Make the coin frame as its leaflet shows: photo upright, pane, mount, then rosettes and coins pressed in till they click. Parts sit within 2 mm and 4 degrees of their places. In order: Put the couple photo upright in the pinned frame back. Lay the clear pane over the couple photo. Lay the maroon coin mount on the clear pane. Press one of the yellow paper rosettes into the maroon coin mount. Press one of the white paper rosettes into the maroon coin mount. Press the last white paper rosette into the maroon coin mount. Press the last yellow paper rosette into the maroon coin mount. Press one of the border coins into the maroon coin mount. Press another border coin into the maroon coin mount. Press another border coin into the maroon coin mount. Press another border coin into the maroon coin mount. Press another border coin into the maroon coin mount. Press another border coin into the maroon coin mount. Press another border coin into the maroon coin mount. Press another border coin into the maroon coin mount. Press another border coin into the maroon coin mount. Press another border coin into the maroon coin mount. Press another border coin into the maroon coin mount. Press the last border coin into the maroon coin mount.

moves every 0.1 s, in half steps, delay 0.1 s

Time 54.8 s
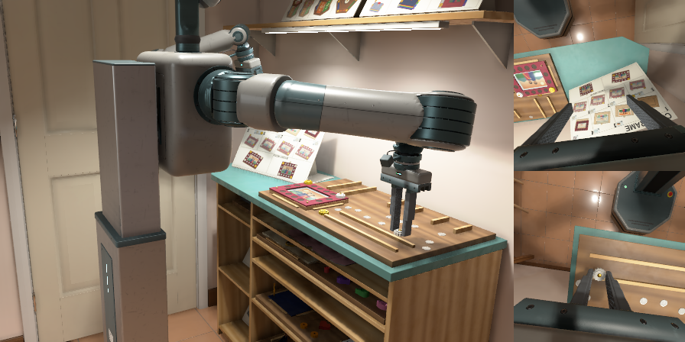C515 R594623550500600500451500587030e582538466 L502562728526595514452500588128e405526727

R424490611e549500608
R422498614e547504623
R420498614e542504629
R420500614e537506631
R420498614
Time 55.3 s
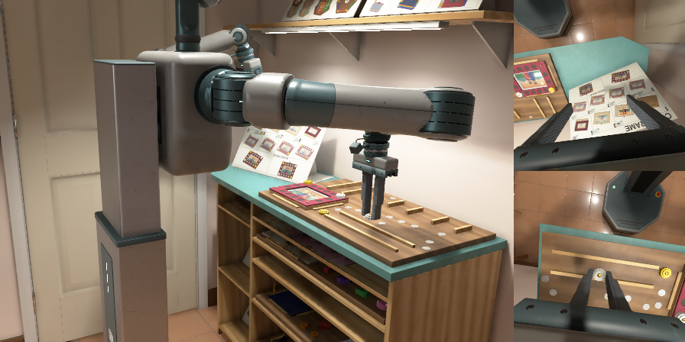C515 R579621572500600499451501587030e591538488 L503562729526596514452500588128e405525727

R422500614
R422498614
R422500614
R420500614e498510645
R420498614e491506647 Le504500502
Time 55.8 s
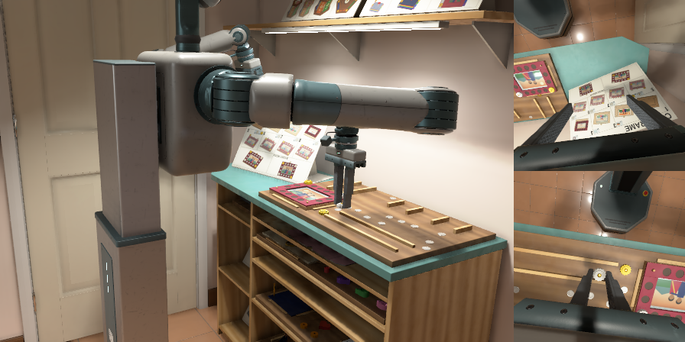C515 R563622596500600499451501587030e596540516 L502562729526596514452500588128e405525727

R423498613
R423500613
R423498613
R423498613
R421498612
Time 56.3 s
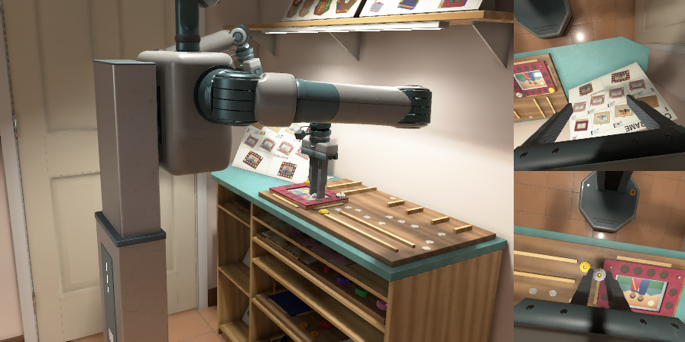C515 R548622620500600499451501587030e592542546 L502562729526596514452500588128e405525727

R421498612
R420498614
R423498613
R423498613
R424498609
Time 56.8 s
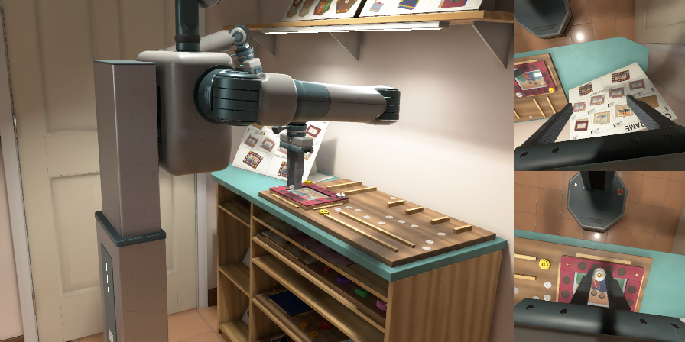C515 R532622644500600499451501587030e581544573 L502562729526596514452500588128e405525727

R432502597
R444508578
R464516552
R482520527
R493516510
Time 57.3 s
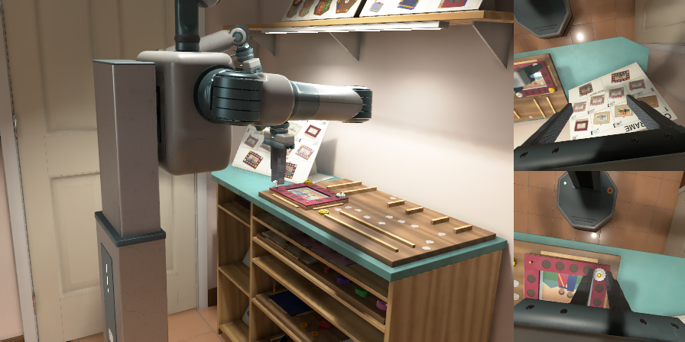C515 R520624661500600499451501587030e568546591 L502562729526596514452500588128e405525727

R497508501
hold
hold
hold
R501502498
R503506499
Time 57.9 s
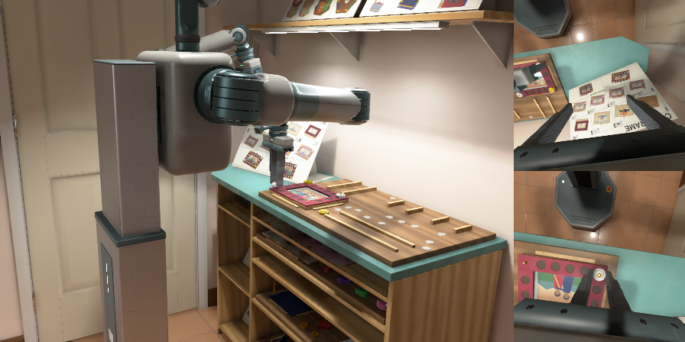C515 R519625662500600500451500587030e567547592 L502562729526595514452500588128e405525727

R503512499
R501514498
R499516497
R499516497
hold
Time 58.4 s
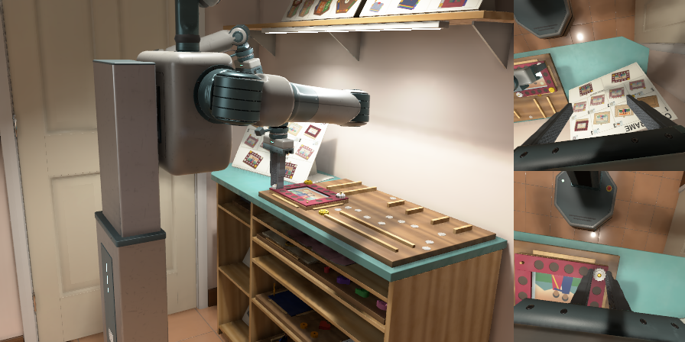C515 R520627663500600500451500587030e566548592 L502562729526596514452500588128e405525727

hold
hold
hold
R499508497
R499506497500500500510
R499504497
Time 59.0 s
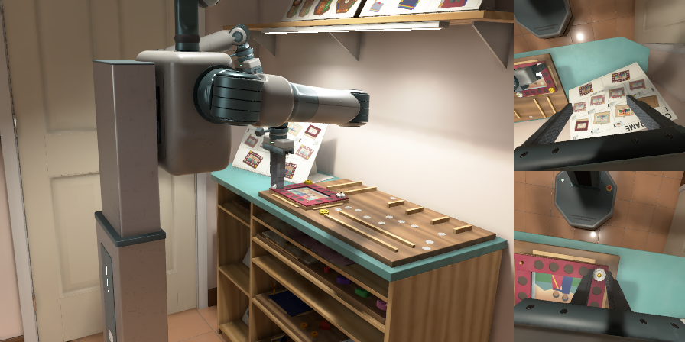C515 R520628663500600500451500587030e566549592 L502562729526595514452500588128e405525727

hold
hold
R497492497
R500476496
R505458489
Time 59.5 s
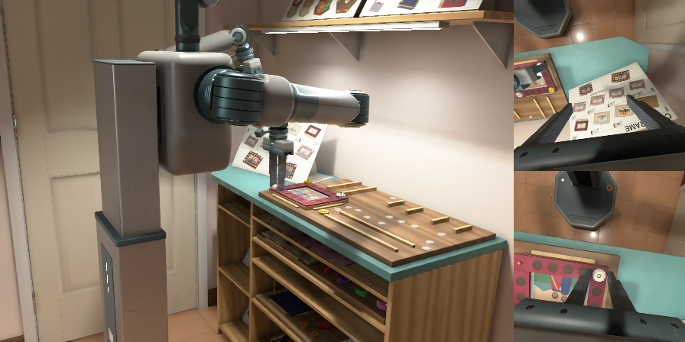C515 R520628663500600500451500587040e566549592 L502562729526596514452500588128e405525727

R525456458500494500500
R546464424500486500500
R565480395500482500500
R573490381500478500500
R576496376499478502500
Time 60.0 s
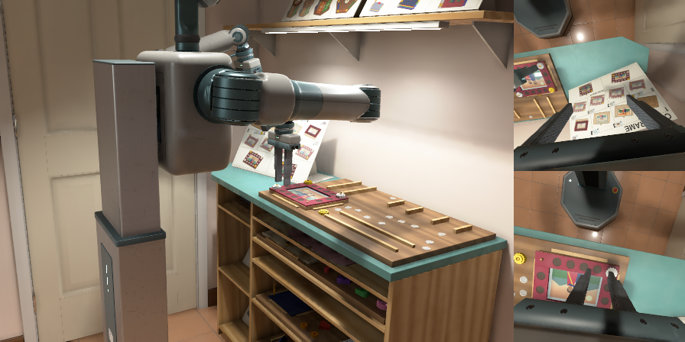C515 R526622653500600500446500584040e574544583 L502562729526595514452500588128e405525727

R576498376497478501500
R575498378497478501500
R575498378498478499500
R575500378498478499500e549484371
R571502381498478499500 Le502500501
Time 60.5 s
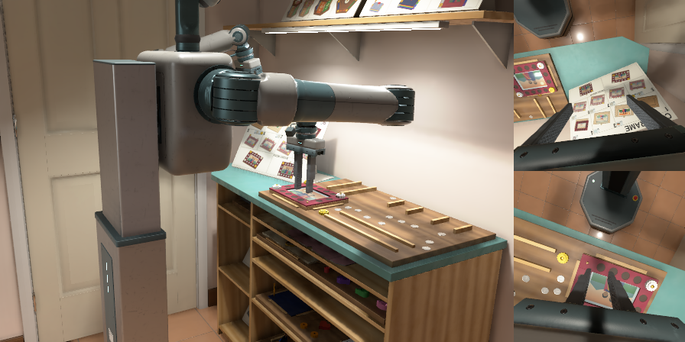C515 R542621629500600500433500575040e588542558 L502562729526595514452500588128e405525727

R562514398498482499500
R547526422498486499500
R526536450
R513534475
R504522491500498500500
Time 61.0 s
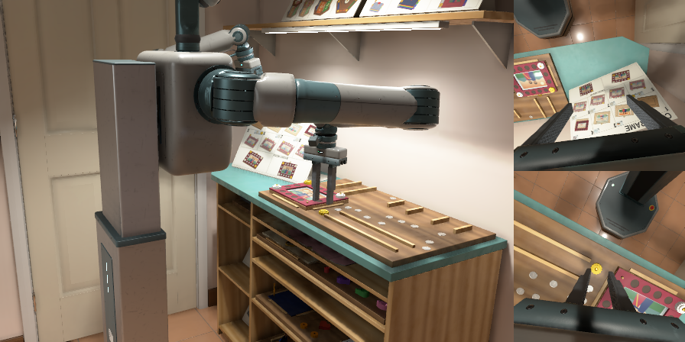C515 R553625610500600500425500566040e594542537 L502562728526595514452500588128e405525727

hold
hold
R500498496500500500500
hold
R499498497
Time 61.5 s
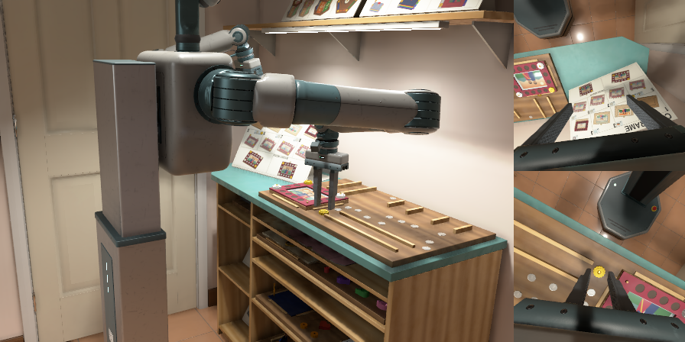C515 R554628609500600500424500565040e594544536 L502562729526596514452500588128e405525727

R499504497
R497516497
R498524495
R498524495
R500516496
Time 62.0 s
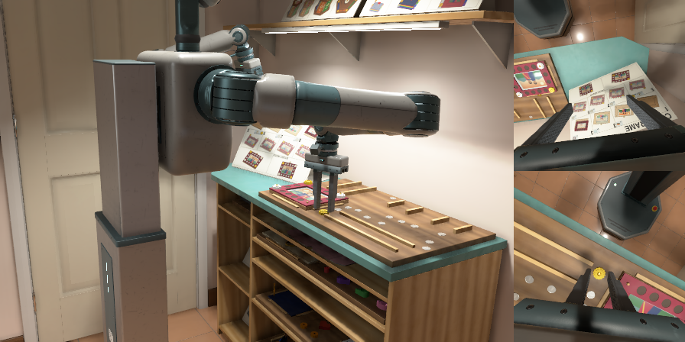C515 R554630609500600500424500565040e594545536 L502562729526596514452500588128e405525727

hold
R499502497
hold
R499498497500500500484
hold
hold
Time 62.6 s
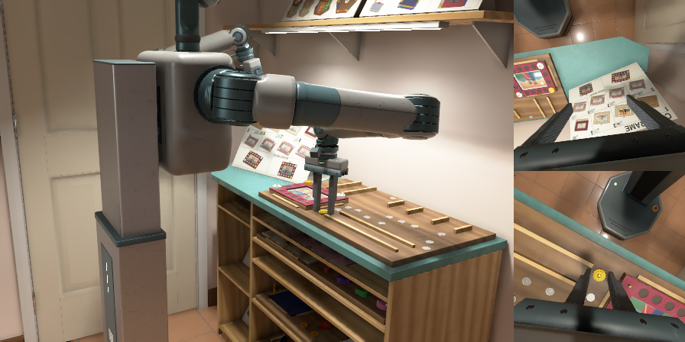C515 R554632609500600500424500565031e594546536 L502562729526595514452500588128e405525727

hold
R499486497
R499464497
R488446512500506500490
R466438538500514500500
R445450561500522500500
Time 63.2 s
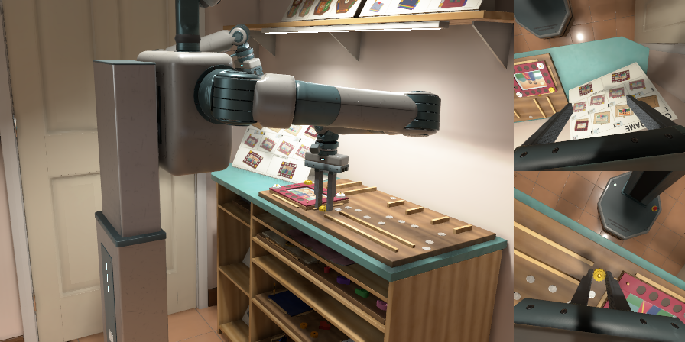C515 R554628609500600500425500566030e594544536 L502562729526596514452500588128e405525727

R436474572500526500500
R444498563500524500500
R463516541502516501500
R481520518
hold
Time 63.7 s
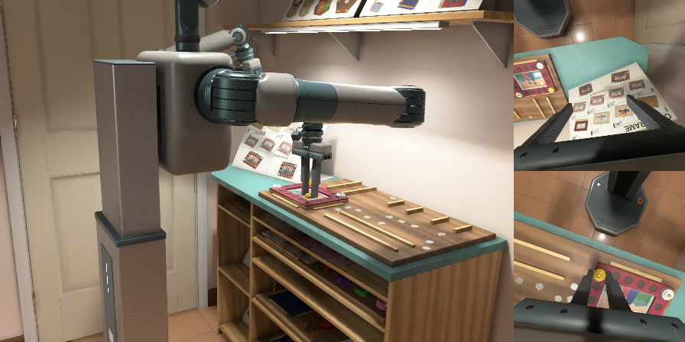C515 R543623622500600499436501577030e591543552 L502562729526596514452500588128e405525727

hold
hold
hold
R499502497
R499508497
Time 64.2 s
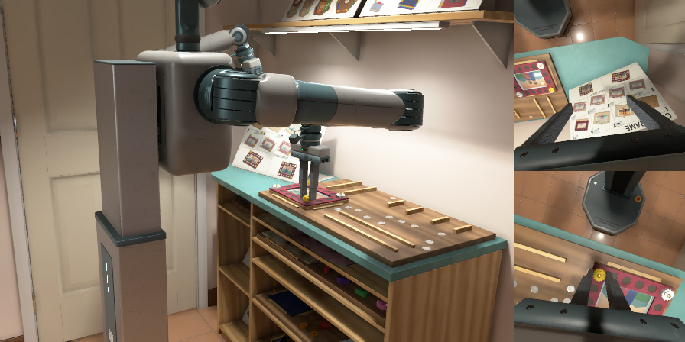C515 R543625622500600500437500577030e590544553 L502562729526595514452500588128e405525727

R499512497
R499514497
R499514497
R499518497
hold
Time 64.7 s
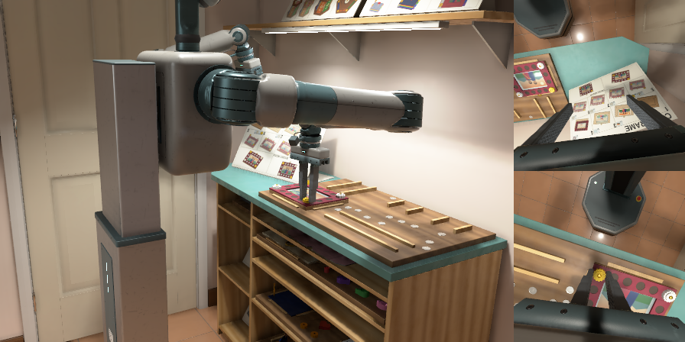C515 R542627622500600500437500577030e590546553 L502562729526595514452500588128e405525727

hold
R500510500500500500500
hold
hold
R500506500
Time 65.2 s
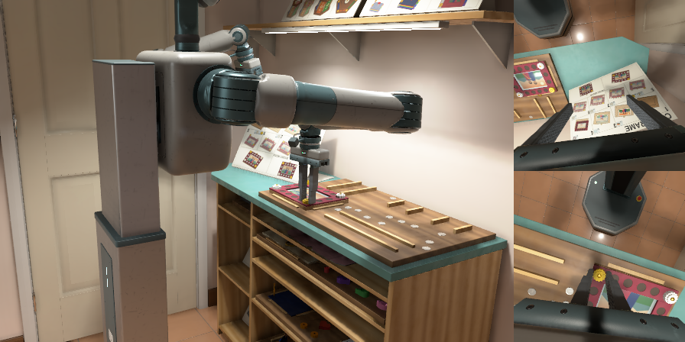C515 R542628622500600499437500577030e590546553 L502562728526595514452500588128e405525727

R500504500500500500510
R500502500
hold
hold
R498492495
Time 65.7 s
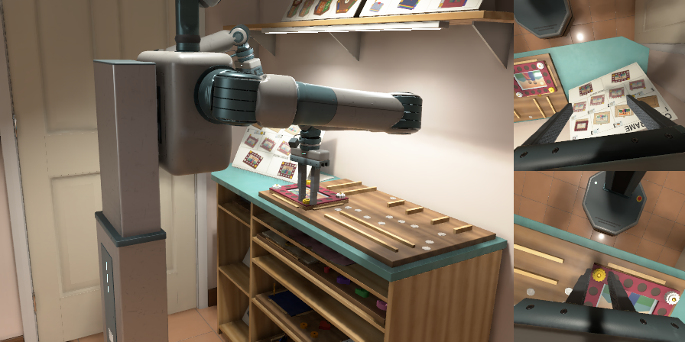C515 R543628623500600499437501577040e590547554 L503562729526596514452500588128e405525727

R500478496
R508460492502504501500
R536458477500514500500
R570466454500526500500
R598480436500536500500
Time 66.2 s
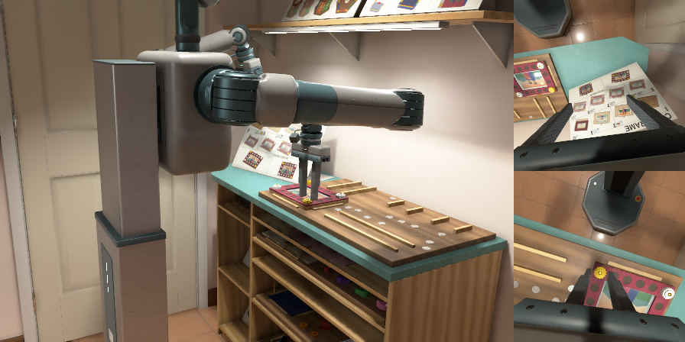C515 R544624622500600500438500579040e591544552 L502562729526595514452500588128e405525727

R610490428500540500491
R615496426500542500500
R614498427500544500500e514490393
R614498427501544498500
R615498426501544498500
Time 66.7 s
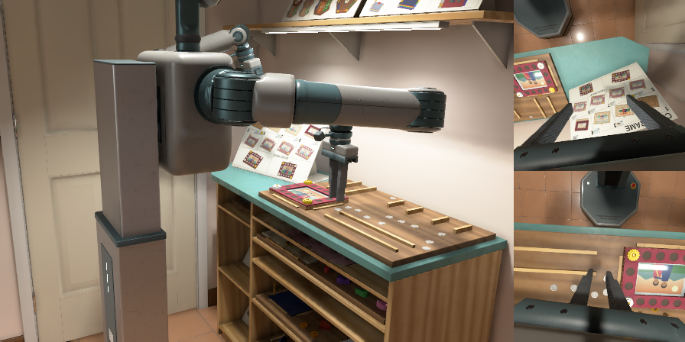C515 R566621608499600500462500593031e595541529 L503562728526595514452500588128e405525727

R615498426501544498500
R617498426500544500500
R617498426498542499500
R617498426498542499500
R615498426499542497500
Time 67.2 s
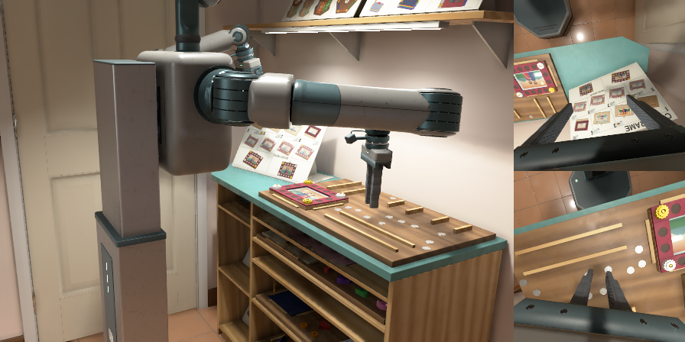C515 R590621594499600500493500600031e596540510 L502562729526595514452500588128e405525727

R615498426501544498500e491494440
R615498426501544498500
R615498426501544498500
R615500426498542499500
R609504430498540499500
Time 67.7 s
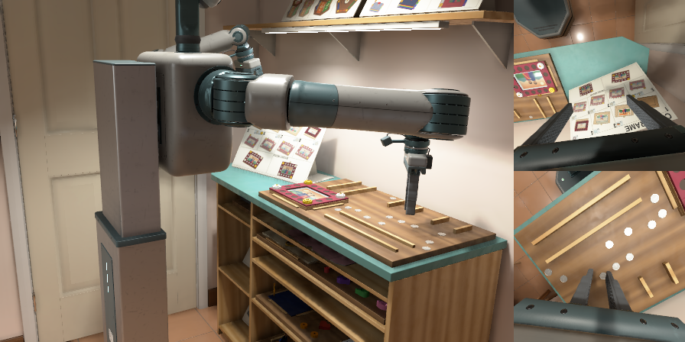C515 R614621579500600500523500597031e594540497 L502562729526596514452500588128e405526727

R583524444498532499500
R555542463501522498500
R528548481
R511540490
R502522496
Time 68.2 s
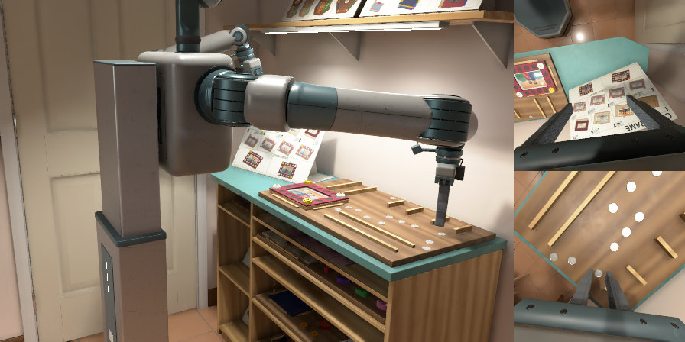C515 R630627569499600500543501590031e593543494 L503562728526595514452500588128e405526727

hold
R498502499
hold
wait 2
R502500494
R505500493
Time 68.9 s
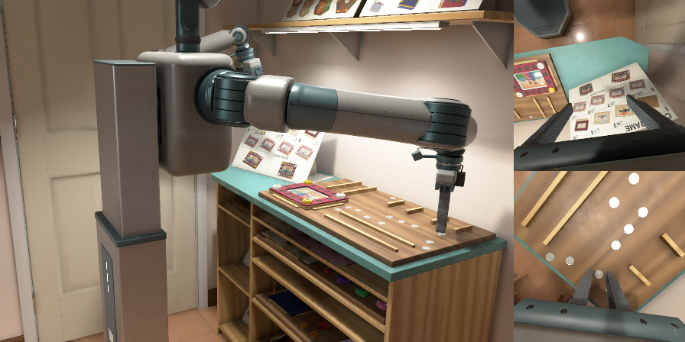C515 R630630569500600500543500590031e593544494 L503562729526596514452500588128e405526727

R505500493
hold
R502498496
hold
hold
hold
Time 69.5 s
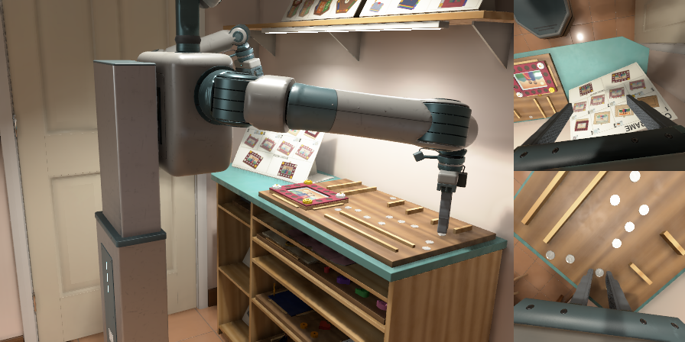C515 R631630568500600500543500590031e593544494 L503562729526596514452500588128e405526727

R498510499
R498520499
R498522499
R499516497
hold
hold
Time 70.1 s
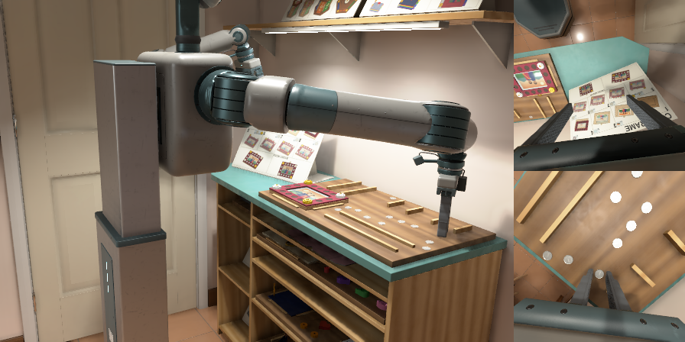C515 R631633568500600500543500590031e593546495 L503562729526596514452500588128e405526727

hold
R499502497500500500497
hold
R499502497500500500497
hold
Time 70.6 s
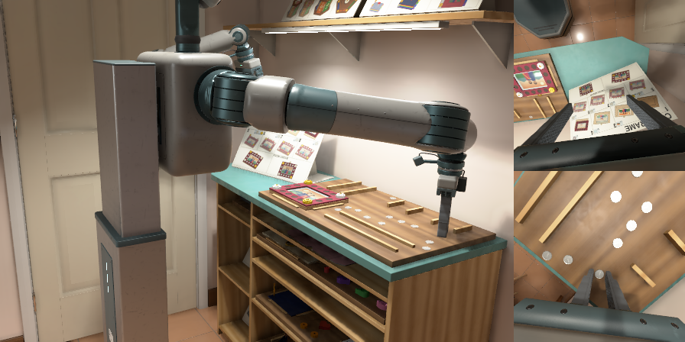C515 R631633568500600500543500590028e593546494 L502562729526595514452500588128e405526727

R498502499500500500497
hold
R497502497500500500497
hold
R497498497
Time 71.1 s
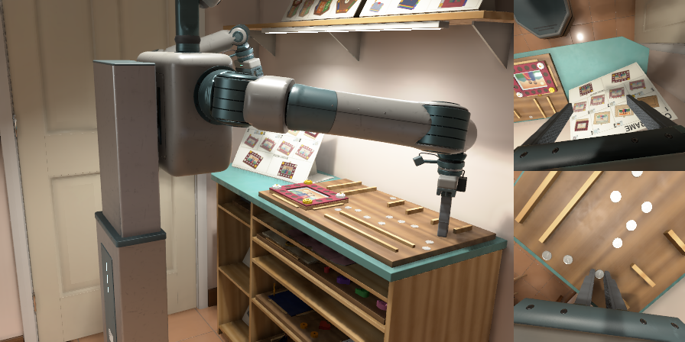C515 R632633568500600500543500590021e593546494 L502562729526596514452500588128e405526727

R499480497
R495458502
R482434521500502500500e505468513
R466428544500504500500e509464526
R445444572498508499500e512472547 Le504498502
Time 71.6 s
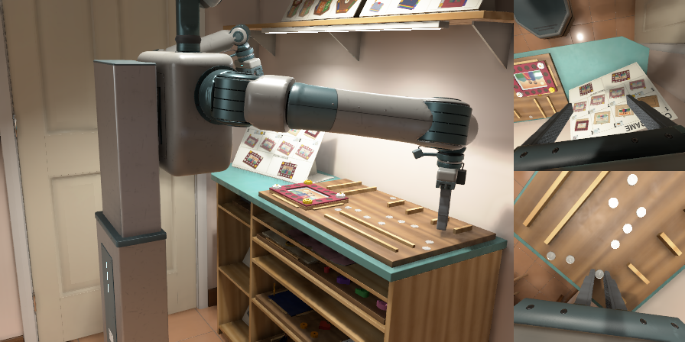C515 R630626570500600500544500590021e593544494 L503562728526596514452500588128e405526727

R430470592498510499500e512486562
R420488605500510500500e513498580
R415498609500510500500e512502588
R413500610500510500500
R413498610500512500500
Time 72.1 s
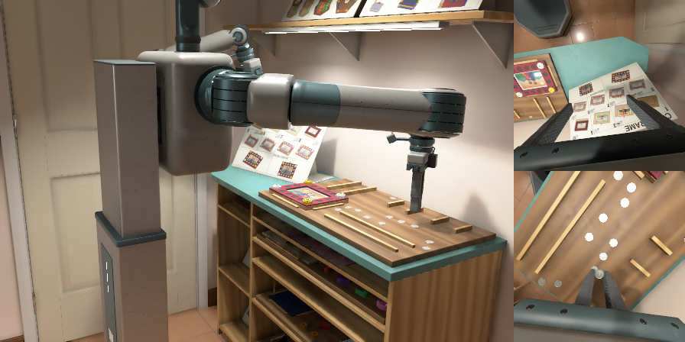C515 R616622589501600499550500587021e595540506 L503562729526596514452500588128e405526727

R413498610502512501500
R415498611502512501500
R413500610502510501500
R415498611502510501500
R413498610502510501500
